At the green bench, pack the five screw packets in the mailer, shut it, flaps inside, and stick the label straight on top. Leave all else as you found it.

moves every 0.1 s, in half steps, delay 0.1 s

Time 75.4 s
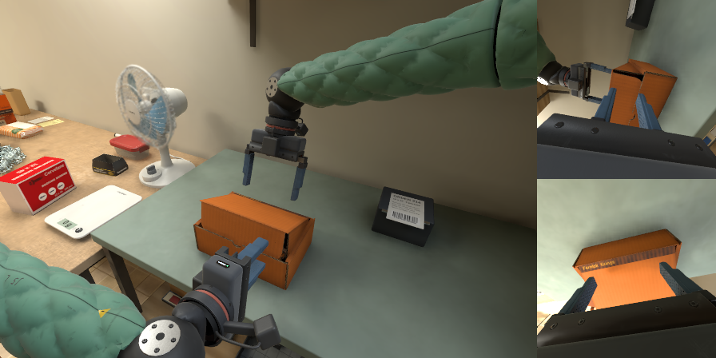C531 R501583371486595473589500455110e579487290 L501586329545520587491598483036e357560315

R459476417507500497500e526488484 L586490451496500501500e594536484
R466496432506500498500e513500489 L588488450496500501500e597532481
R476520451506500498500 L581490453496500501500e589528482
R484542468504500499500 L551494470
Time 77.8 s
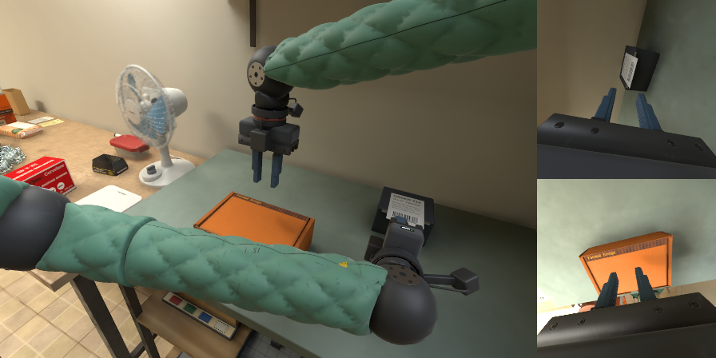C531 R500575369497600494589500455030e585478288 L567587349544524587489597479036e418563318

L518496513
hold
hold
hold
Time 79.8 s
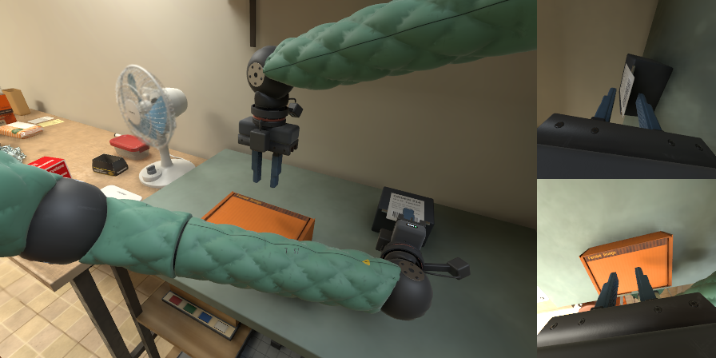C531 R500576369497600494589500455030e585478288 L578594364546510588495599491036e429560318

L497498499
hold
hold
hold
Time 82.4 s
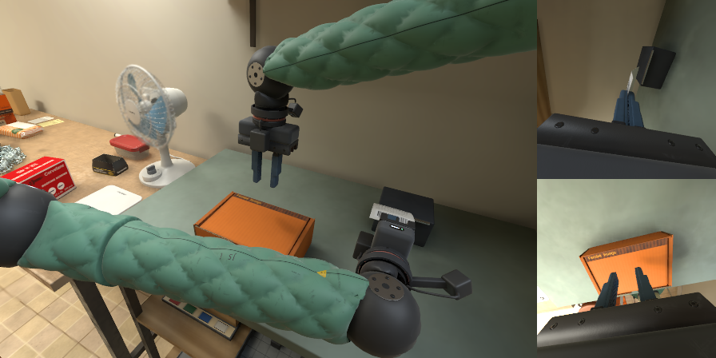C531 R499576370497600494589500455030e585478288 L554578341546511588495599490000e404565318

L407504479e420500502
L404502499e414492509
L397502517e406484516
L396500526e404476517
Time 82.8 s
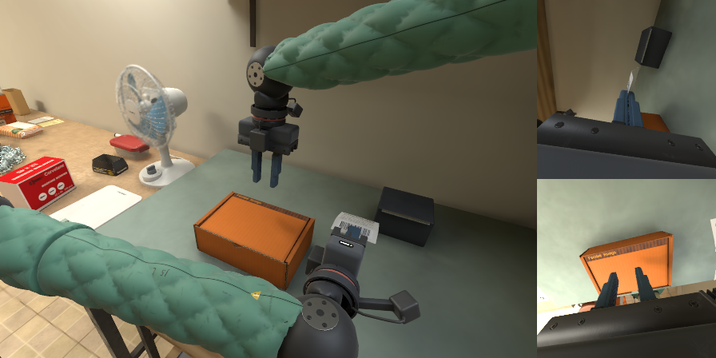C531 R499576370497600494589500455030e585478288 L536579337545511588495599491000e389564318

L395500528e401470515
L399498527e405466514
L397500528e404462512
L397500528500498500500e405460510
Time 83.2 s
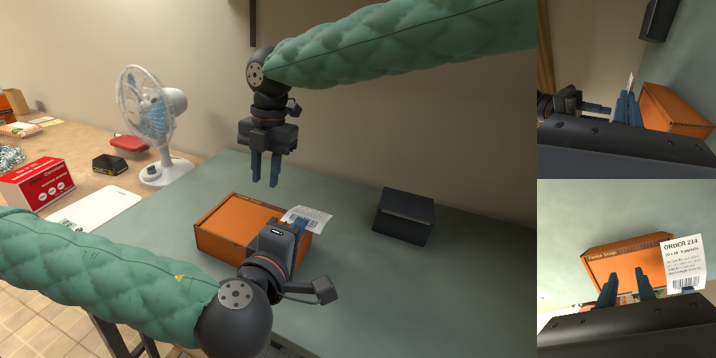C531 R499576370497600494589500455030e585478288 L514579343545511588495599491000e367558321

L399500527e409456508
L405500527e415456506
L440498516e448470504
L482498503
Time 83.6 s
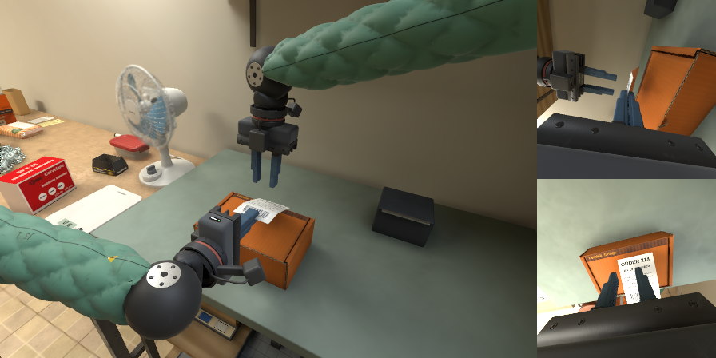C531 R499576370497600494589500455030e585478288 L492580350545511589496599490000e346549322

L501498497
hold
hold
hold
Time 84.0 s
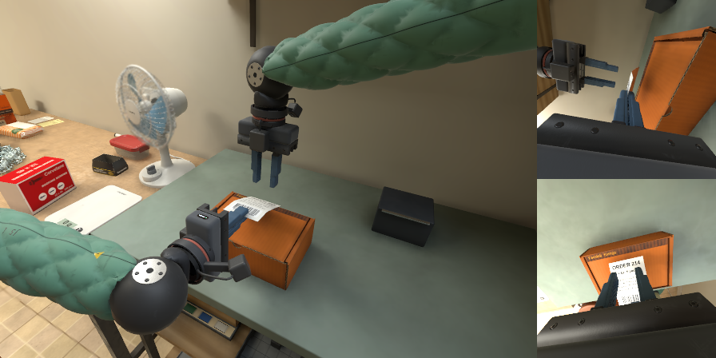C531 R499576370497600494589500455030e585478288 L490580350545511589495599490000e344548322

hold
L500498496
hold
hold
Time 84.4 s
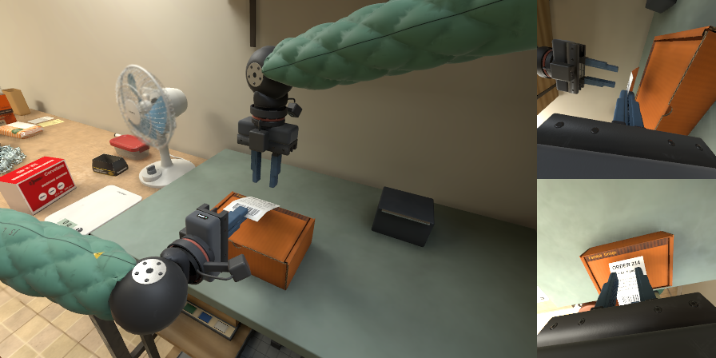C531 R499576370497600494589500455030e585478288 L490580350545511589496599490000e344548322

hold
R500522496502500499500 L501510497
R500546496506500498500e483528506 L501524497499500503500
R500558496507500497500e481532507 L501530497
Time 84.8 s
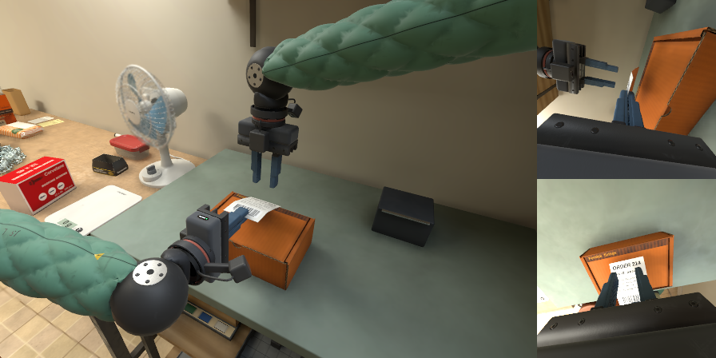C531 R499577370497600495589500455030e585479288 L490581350545511589496599490000e344548322

R500552500507500497500 L504528499498502501500
R500550496506500498500 L504532499496502501500
R500538496506500498500 L502526499
R500528496 L501514497
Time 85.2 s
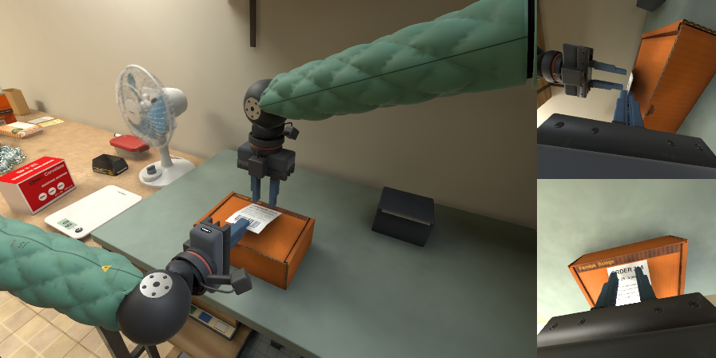C531 R499590369499600499589500455030e583485288 L490588350545513588494599488000e345550321

R499520496 L500504496
R501510497
R501506497
hold
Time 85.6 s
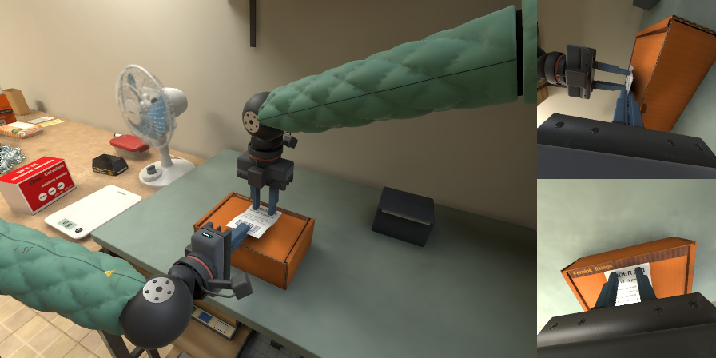C531 R499594369500600500589500455031e582487288 L490590350545513588494599488000e345550320

hold
L500496496500502500513
L500494496
L500490496
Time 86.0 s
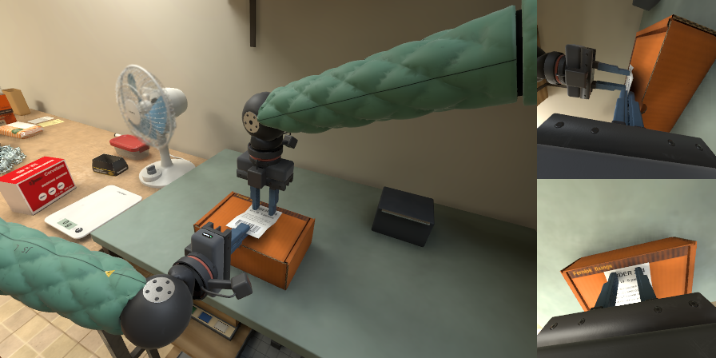C531 R499594369500600500589500455031e582487288 L490590350545514588494599488001e345550320

L501490497
L500488494
L490488480
L480488465e490496497
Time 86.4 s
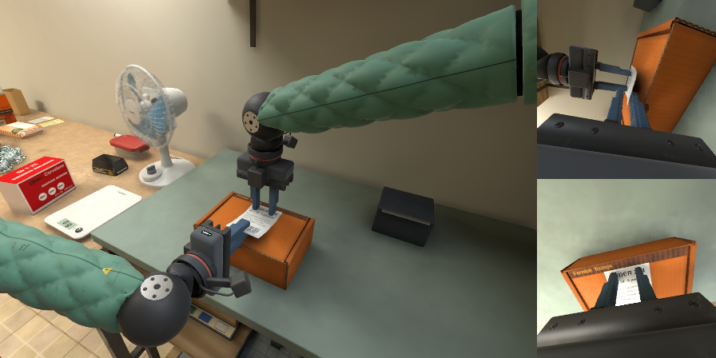C531 R499594369500600500589500455031e581487288 L490589350546514588494599488013e344550320

L469488458e479492495
R500504496 L456486463e467486493
R500494494 L433488469e445474490
R494484485 L413490477500500500540e428460490
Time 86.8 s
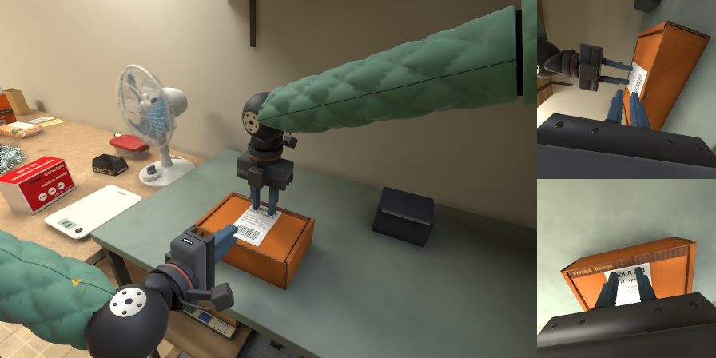C531 R499594369500600500589500455031e581487288 L484587343546514588494599488013e339548319

R482480462e504492499 L402492479500500500540e421450489
R472484442e507492497 L405490480500500500540e426446489
R480498452 L441492486503500501540
R494510479 L480496492503498501540
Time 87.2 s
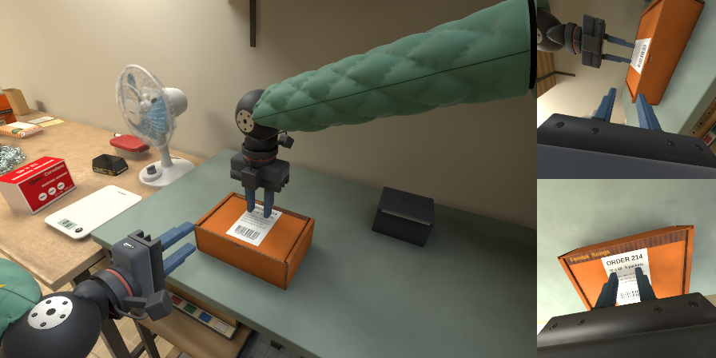C531 R496592363500600500589500455030e584485287 L464585339546514588494599487047e323538316

R503516497 L502498499500498500540
R503516501 L504500500500500500524
R500510500
R499504496
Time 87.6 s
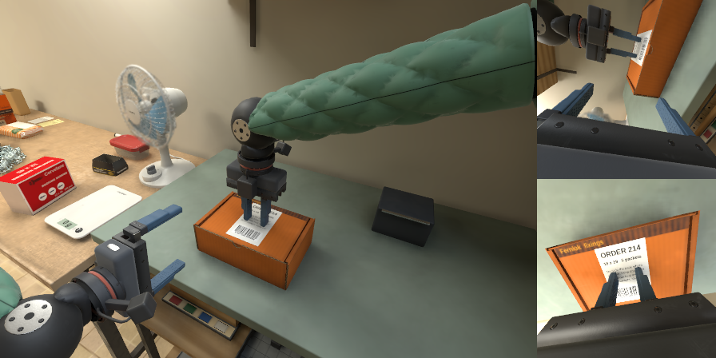C531 R495594361500600500589500455031e584487286 L462585338546514588494599488109e321537315

R498494494
R493482486
R482478462
R474484441e504496499 L501496497
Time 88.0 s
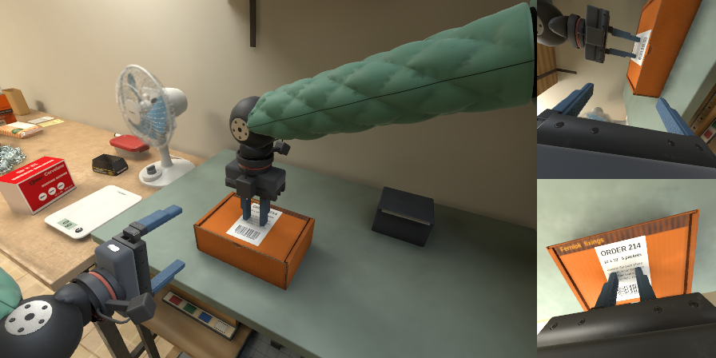C531 R494593360500600500589500455030e584486286 L462586338546514588494599488109e321537315

R481498454
R493508481
R500518496
R502518499
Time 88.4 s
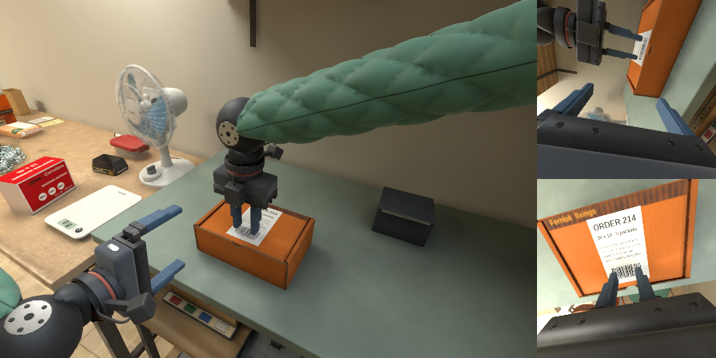C531 R490593352500600501589500455030e585486285 L462585338546514588494599488109e321537315

R501510497
hold
hold
R502464499500500500540
R504424505498500501540e510462503
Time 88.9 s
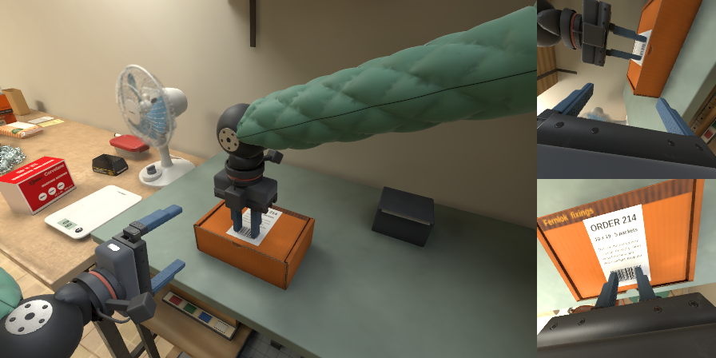C531 R490595352500600500589500455030e585487285 L462585338546514588494599488109e321537315

R510402515500502500540e510450505
R512400521500500500540e508448505
R513406523500500500540e505450507
R512412521500500500540
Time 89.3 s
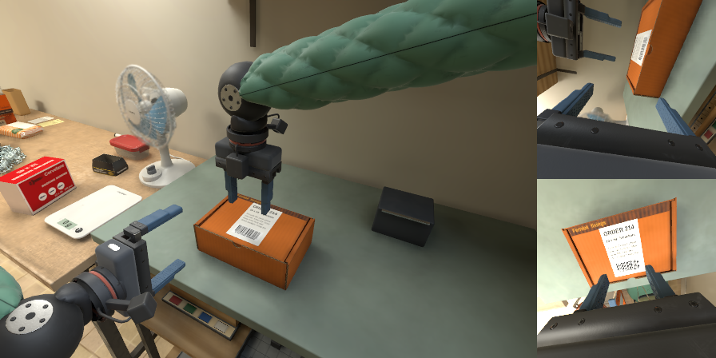C531 R492577355500600500589500455071e588477286 L462585338546514588493599488109e321537315

R509442514
hold
hold
hold
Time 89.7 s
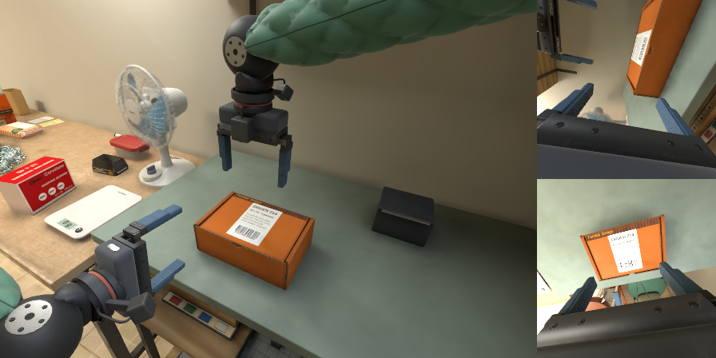C531 R494565359500600500589500455110e589470286 L462585338546514588494599488109e321537315

hold
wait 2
R500496496
R502496495
hold
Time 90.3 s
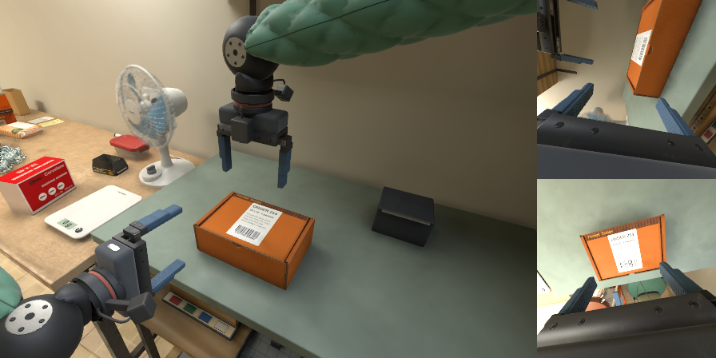C531 R494565359500600500589500455110e589470286 L462585338546514588494599488109e321537315

hold
hold
hold
hold
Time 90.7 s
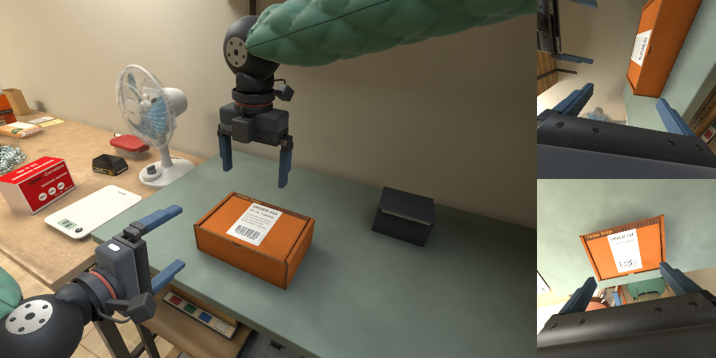C531 R494565358500600500589500455110e590470285 L462585338546514588493599488109e321537315

hold
hold
hold
hold
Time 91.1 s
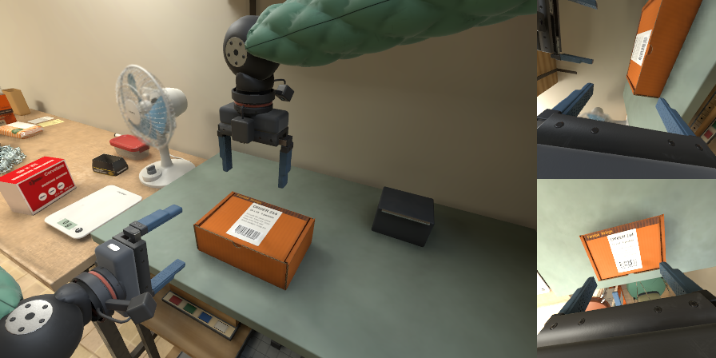C531 R494565358500600500589500455110e589470285 L462585338546514588493599488109e321537315

done
